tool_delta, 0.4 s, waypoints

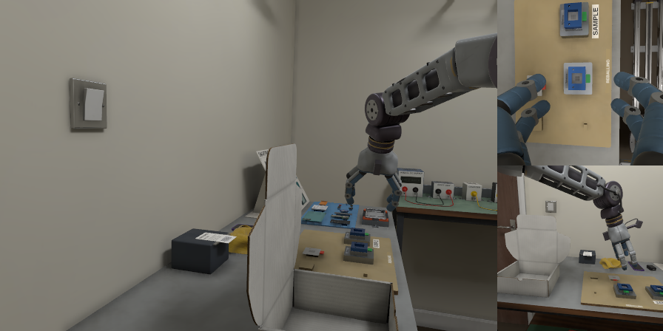R 322 181 967, 3 91 41, 95 9 -29, 79, tips 18 -48 146, 18 48 146, -18 48 146, -18 -48 146. Camera 360, 0 10 99, 100 -2 0

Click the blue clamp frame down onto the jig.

done
